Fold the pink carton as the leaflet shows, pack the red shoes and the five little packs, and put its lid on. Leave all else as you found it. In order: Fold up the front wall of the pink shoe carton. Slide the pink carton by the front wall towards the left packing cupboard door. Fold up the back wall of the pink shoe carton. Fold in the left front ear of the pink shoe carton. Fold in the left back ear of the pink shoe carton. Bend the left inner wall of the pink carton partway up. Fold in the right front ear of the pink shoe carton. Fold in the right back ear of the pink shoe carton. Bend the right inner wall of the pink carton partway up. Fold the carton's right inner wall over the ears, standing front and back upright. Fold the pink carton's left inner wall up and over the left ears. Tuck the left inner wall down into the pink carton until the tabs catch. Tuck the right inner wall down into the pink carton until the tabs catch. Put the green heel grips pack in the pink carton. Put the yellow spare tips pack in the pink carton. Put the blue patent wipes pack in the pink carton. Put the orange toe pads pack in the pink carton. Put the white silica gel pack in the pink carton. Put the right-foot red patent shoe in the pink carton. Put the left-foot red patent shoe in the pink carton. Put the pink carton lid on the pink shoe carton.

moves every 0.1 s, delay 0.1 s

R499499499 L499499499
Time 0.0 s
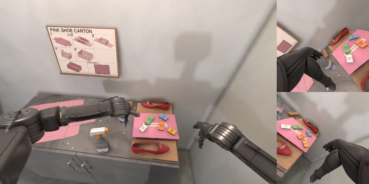C541 R571637328500600500511500599081t513490603i518589604m503590605r489590602l476588586e614596244 L486636358500600500490500401081t513510603i518411604m503410605r489410602l476412586e415579303 E506542

B500502500
B501508500
R499499499 B502517500
B503526501
B504535501
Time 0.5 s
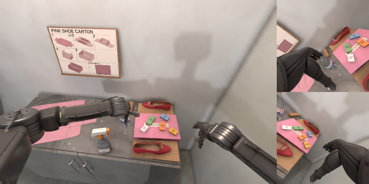C541 R570637328499600500511500599081t513490603i518589604m503590605r489590602l476588586e613597244 L485636358499600500490500401081t513510603i518411604m503410605r489410602l476412586e414579303 E506542

B504542501
B505549501
B506554501
B507559501
B507563501
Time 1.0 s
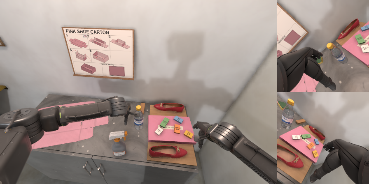C541 R571637328500600500511500599081t513490603i518589604m503590605r489590602l476588586e617597243 L486636358500600500490500401081t513510603i518411604m503410605r489410602l476412586e418579303 E506542

L499500499 B507567501
B507568501
B507569501
B507569501
B507567501
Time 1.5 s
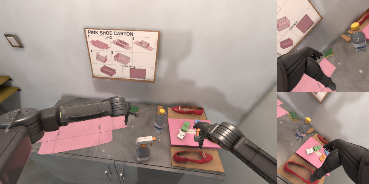C541 R572637328500600500511500599081t513490603i518589604m503590605r489590602l476588586e618596243 L486636358500600500490500401081t513510603i518411604m503410605r489410602l476412586e419579302 E506542

B507564502
B507560502
B506556501
B505550500
B505544501
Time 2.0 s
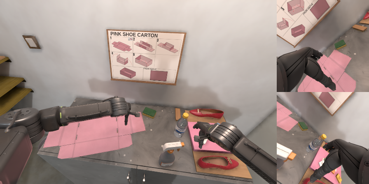C541 R572637328500600500511500599081t513490603i518589604m503590605r489590602l476588586e618596243 L487636358500600500490500401081t513510603i518411604m503410605r489410602l476412586e419579302 E506542

B504536501
B503528501
B502520500
B501511500
B501506500
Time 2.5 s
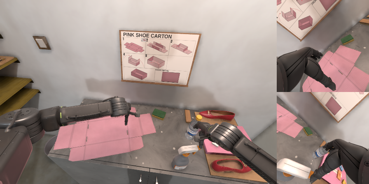C541 R572637328500600500511500599081t513490603i518589604m503590605r489590602l476588586e616596243 L487636358500600500490500401081t513510603i518411604m503410605r489410602l476412586e417579303 E506542

B502509499
B504519498
B506531497
B508542497
B509551496
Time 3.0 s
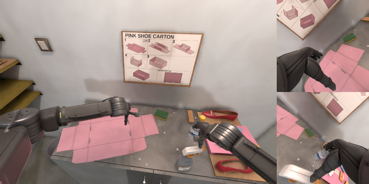C541 R570637329499600500511500599081t513490603i518589604m503590605r489590602l476588586e613597244 L485636358499600500490500401081t513510603i518411604m503410605r489410602l476412586e414579303 E506542

B510558495
B511562495
B512564495
B512564495
B512562495
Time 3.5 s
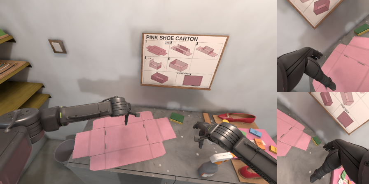C541 R571637328500600500511500599081t513490603i518589604m503590605r489590602l476588586e617596243 L486636358500600500490500401081t513510603i518411604m503410605r489410602l476412586e418579302 E506542

B511558495
B510552495
B508544496
B506534497
B504524498
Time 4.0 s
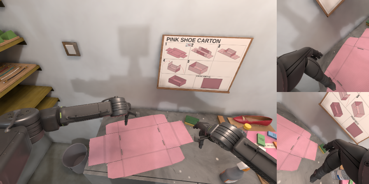C541 R572637328500600500511500599081t513490603i518589604m503590605r489590602l476588586e618596243 L487636358500600500490500401081t513510603i518411604m503410605r489410602l476412586e419579302 E506542

B502512499
hold
hold
hold
hold
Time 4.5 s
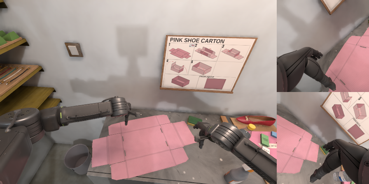C541 R571637328500600500511500599081t513490603i518589604m503590605r489590602l476588586e614596244 L486636358500600500490500401081t513510603i518411604m503410605r489410602l476412586e415579303 E506542

hold
hold
hold
hold
hold
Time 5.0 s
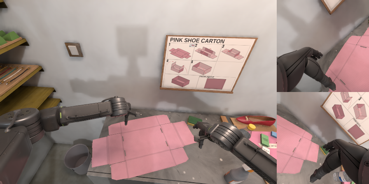C541 R572637328500600500511500599081t513490603i518589604m503590605r489590602l476588586e615596244 L486636358500600500490500401081t513510603i518411604m503410605r489410602l476412586e416579303 E506542

hold
hold
hold
R496498501500498500500 L502498495
R493497503500495500500 L507496490501499500500
R486494508500490500500 L517492480502498500500
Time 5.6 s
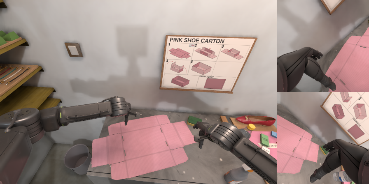C541 R571637328500600500510500599081t513490603i518589604m503590605r489590602l476588586e614596244 L486636358500600500490500401081t513510603i518411604m503410605r489410602l476412586e415579303 E506542

R480492512500485500500 L526489470503497500500e513499507
R473490516500480500500 L536485458505497500500e521490514
R469488519500477500500 L545482450505497499500e535463527
R467487521500475500500 L550480444505496499500e555431537
R466487522500474500500 L550479442506496500500e579404538
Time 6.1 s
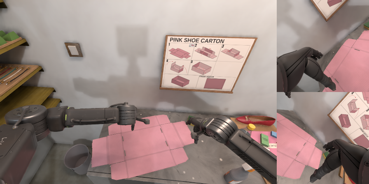C541 R564634333500600499491501600081t513490603i518589604m503590605r489590602l476588586e612597250 L497632347500600504493504400081t513510603i518411604m503410605r489410602l476412586e421577307 E506542

R466487522500474500500 L546479443506495501500e596396526
R466487521500474500500 L542480445506494502500e605403508
R465486521501474500500 L538481450506494501500e602419491
R465486521501474500500 L533483455505495501500e589439481
R464486521501474500500 L525487465504496501500e568458479
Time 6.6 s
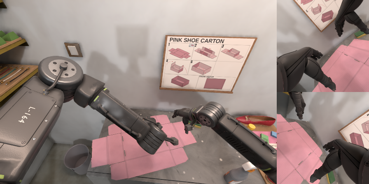C541 R551630342501600499458501591081t513490603i518589604m503590605r489590602l476588586e605596262 L516624325501599512498512401081t513510603i518411604m503410605r489410602l476412586e454543316 E506542

R464486522500474500500 L518491475e547475482
R464486522500474500500 L510495485e527485488
R464486523500474500500 Le513494494
R464486522500474500500
R464486521500474500500
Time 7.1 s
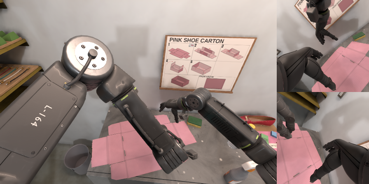C541 R538625351501600499429502570081t513490603i518589604m503590605r489590602l476588586e596594276 L524621316500599516502516401081t513510603i518411604m503410605r489410602l476412586e473532310 E506542

R464487521500474500500e467480536
R465487520501474500500e467476535
R467487520501476500500e467472534
R470488518501478500500e467472530
R476490514500483500500e472475524
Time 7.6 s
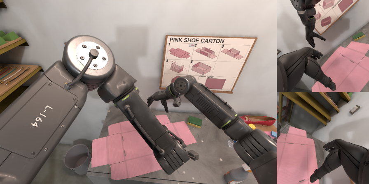C541 R525620359502600499409502542081t513490603i518589604m503590605r489590602l476588586e584586290 L524621315500599515502515401081t513510603i518411604m503410605r489410602l476412586e474532309 E506542

R483492510500487500500e478481517
R490494505e486488511
R495496502e492494505
Re496497502
R499499499
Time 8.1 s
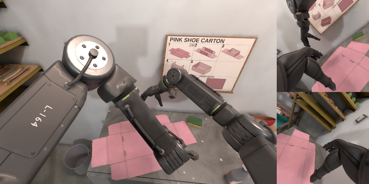C541 R518618364502600499403502526081t513490603i518589604m503590605r489590602l476588586e577579296 L524621315500599515502515401081t513510603i518411604m503410605r489410602l476412586e474531309 E506542

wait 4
R499499498 L498499498
hold
hold
R499499498
hold
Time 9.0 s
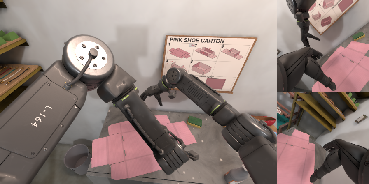C541 R518618364502600499403502526081t513490603i518589604m503590605r489590602l476588586e577579296 L524621315500599515502515401081t513510603i518411604m503410605r489410602l476412586e474531309 E506542

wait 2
R499502498 L499502499
R499507498e498507501 L499507499e500507500
R499513499e498514501 L499513498e500514500
R499520499e498521501 L499520498e500522500
R499526499e498526501 L499526499e500528500
R499532499e498530500 L499533499e501533501
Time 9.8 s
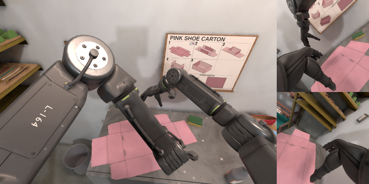C541 R518618364502600499403502526081t513490603i518589604m503590605r489590602l476588586e577579296 L524621315500599515502515401081t513510603i518411604m503410605r489410602l476412586e474531309 E506542

R499535499e498533500 L499536499e501535501
R499533499e498532500 L500534499e501534501
R499532498e498532500 L500532499e500534501
R499529498e498530500 L499529499e499531501
R499528498e498529500 L499527499e499529501
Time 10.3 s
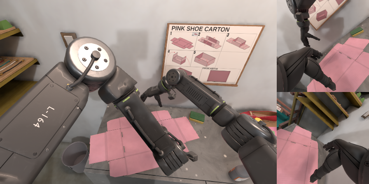C541 R518619364502600499403502526081t513490603i518589604m503590605r489590602l476588586e577580296 L524622315500599515502515401081t513510603i518411604m503410605r489410602l476412586e474532309 E506542

R499528499e498528501 L499528499e500529500
R499529499e498529501 L499529499e500530500
R499530499e498530501 L499530499e500531500
R500529499e499531501 L499530499e499531500
R500529499e499531501 L499530499e499531500
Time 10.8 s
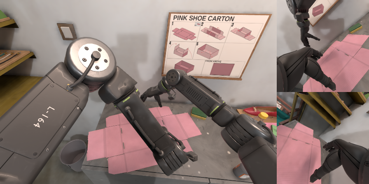C541 R518619364502600499403502526081t513490603i518589604m503590605r489590602l476588586e577580296 L524623315500599515502515401081t513510603i518411604m503410605r489410602l476412586e474532309 E506542

R500530499e499531500 L499531498e499533501
R499529498e499531501 L499529498e499532501
R499531498e498531500 L499531499e499533501
R499529499e498530500 L499528499e500530500
R499529499e498530500 L499529499e500530500
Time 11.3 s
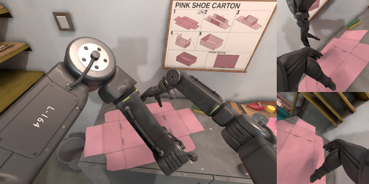C541 R518619364502600499403502526081t513490603i518589604m503590605r489590602l476588586e577580296 L524622315500599515502515401081t513510603i518411604m503410605r489410602l476412586e474532309 E506542

R499529499e498530501 L500529499e500530500
R499527499e499529501 L500528499e499530500
R499523499e500527501 L500523499e498526500
R500517499e500521501 L499517499e498520500
hold
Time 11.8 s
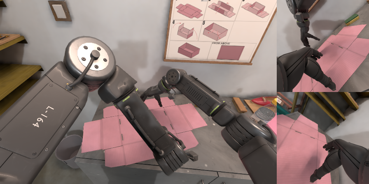C541 R518618364502600499403502526081t513490603i518589604m503590605r489590602l476588586e577579296 L524622315500599515502515401081t513510603i518411604m503410605r489410602l476412586e474532309 E506542

hold
hold
hold
E500501
E494512
E487530
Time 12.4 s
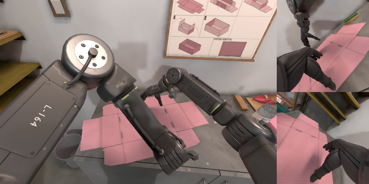C541 R518617364502600499403502526081t513490603i518589604m503590605r489590602l476588586e577579297 L524620315500599515502515401081t513510603i518411604m503410605r489410602l476412586e474531309 E506542

E481542
E484536
hold
hold
hold
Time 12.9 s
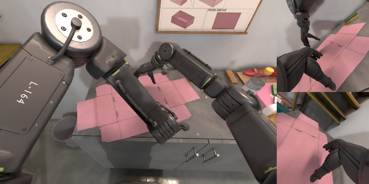C550 R509614367502600499402502519081t513490603i518589604m503590605r489590602l476588586e572576304 L518618319499599515509515402081t513510603i518411604m503410605r489410602l476412586e468528309 E502551

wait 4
Lm500503500
Li498500500m500520498r500513501l500504502
Li496500500m501543484r500537494l502524506
Li496500500m502547463r502553471l505549493
Li497500500m501531463r502541456l506550469
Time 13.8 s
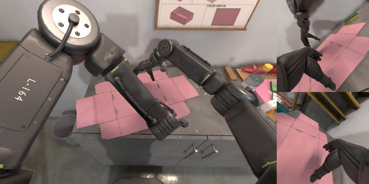C551 R508614367502600499402502519081t513490603i518589604m503590605r489590602l476588586e572576304 L517617319499599515509515402077t513510603i516411604m504432602r489425603l477419589e468528309 E502551

Lm501512476r502520463l504530462
Lr501504482l501508471
Lm500501495
R499500498t500501501i500499501m500498500r500498500l500499501 Lt500499500i500501500r500500496l500499495
R499504497t500505501i500495501m500495500r500495500l500497502 L500504499500501500500t500493501i500507501
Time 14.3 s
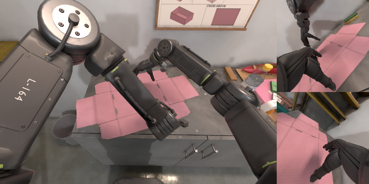C551 R508614367502600499402502519081t513490603i518589604m503590605r489590602l476588586e572576304 L517617319499599515509515402061t513511603i513411604m505464565r492467559l482468552e468528310 E502551

R500510496t500504501 L501509497500504500500t500490499i500511496e499511503
R501523493t500507501i500496500m500495500r500495500l500497502 L502521495501509500500t500487494i500515489e496523507
R502536491i500500499m500495500r500495500l500497502 L504532493501513500500t500487488i500513487e493537510
R502546491i500502499l500497502 L504542493500515500500t500490488i500510491e491549510
R501549494501500500500t500501500i500503498r500498500 L504548493500515500500t500493492i500503496e489555509
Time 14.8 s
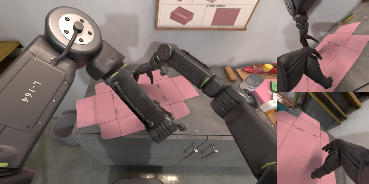C551 R508620366502600499402502519072t513497605i517579607m503583605r490583602l476584588e572579303 L518623318499599516502516401037t513495599i513429595m505464563r492467556l482467550e467533311 E502551

R500544496i500503498e494515494 L503544494500511499500i500503499e490550506
R499535497i500504498e491514495 L501537496t500497499e493541503
R500525498t500506501i500505499m500498500 L500524497i500504499
R500518498t499500500i500507498m500499500l500501500 Lt500500499i500501500
R500511498t500499500i500503499m500501500l501500500 Lt500499499
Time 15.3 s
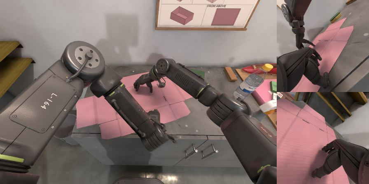C551 R509636364502600500402502519069t513499605i517580607m503581605r490581602l476582589e571585300 L520638317502599516489516402026t513488591i513435591m505464563r492467556l482467550e465551313 E502551

Rm500501500 Lt500499500
Li500499500
hold
hold
R500502499t500501500i501504499m500499500
R500504499t500516501i500498500m500495500
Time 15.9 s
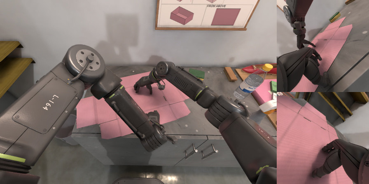C551 R509639364502600500402501519070t513498605i517580607m503581605r490581602l477582589e570586300 L520639317502599516488516402025t513487591i513434591m505464563r492467556l482467550e465552313 E502551

R500507499t501532498i500490501m500491500
R500510499t502537495i500485502m500489500
R500512499t502525496i500489501m500493500
R500515499t501508499i500493499m500501500
Rt499475501i501499497m500502500r500491500l500496501
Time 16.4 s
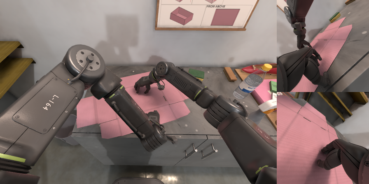C551 R508639365500600501402500519029t514531603i517573608m503571605r490581602l477582589e569587301 L520639317502599516488516402025t513487591i513434591m505464563r492467556l482467550e465552314 E502551

R502516499i501504496m500504500r500495500l500496502
R501517499t499473500i501507496m500507500r500502500l499501500
Rt499470500i501509498m500508501
Rt499466499i501509499m500511501
Rt499462497i500502501m500513501
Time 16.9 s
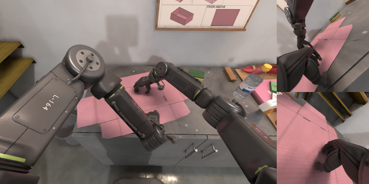C551 R508639366501600501402501519045t514520603i518582604m504572604r490580602l476581590e569587301 L520640318502599516488516402025t513487591i513434591m505464563r492467556l482467550e465552315 E502551

Rt499461495i500498502m500513501
Rt499463493m499511501
Rt500485496m499509502
Rt500510503i499494502m499507503 L500501501
R501515499t500513504i499492502 L498504501
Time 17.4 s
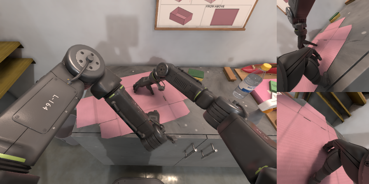C551 R508640366498600502402498519081t513483601i518586604m504583602r490581602l476581589e568588301 L519639318502599516488516402025t513487591i513434591m505464563r492467556l482467550e464552315 E502551

R501516499t500515503i499491502m498505504 L498507501
Rt500516503i499490501 L499510501
Rt500517502i499490501m498504504 L499510501
Rt500517502i500490501m498502504
Rt500517501
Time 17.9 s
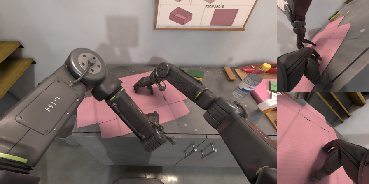C551 R509640366498600502402498519078t513492603i517581605m504584604r490581602l476581589e569588301 L519642318502599516488516402025t513487591i513434591m505464563r492467556l482467550e464554315 E502551

Rt500516501i500493501m498501504
Rt500515501m498501504
Rm498501503
Ri500498501m498501503
R500518500i500501500 L498501504e497504500
Rm498501502 L497501508e492505501
